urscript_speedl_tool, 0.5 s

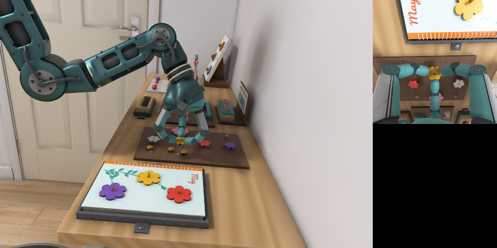R 12 317 621, 0 100 0, -85 0 53, 25, tips 0 -22 136, 18 10 136, -17 10 137. Camera 371, 3 40 92, 100 -9 0

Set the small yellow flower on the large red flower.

speedl(in_tool([0.182, -0.119, 0.001, 0.00, 0.00, -0.04]), a=5)
rq_move(238)
set_thumb([0.000, 0.000, 0.000])
set_index([0.000, 0.000, 0.000])
set_middle([0.000, 0.000, 0.000])
